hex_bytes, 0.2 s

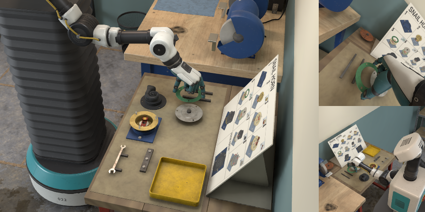R 110 953 1185, 0 100 0, 95 0 -31, 65, tips 15 -8 124, 15 100 125, 6 44 66, -10 41 59, -22 41 53. Base. Camera 1010, 0 65 76, 100 0 0

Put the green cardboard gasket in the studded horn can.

6546F37C87F580489679A800800800800800800800800800800800800800800800800800800
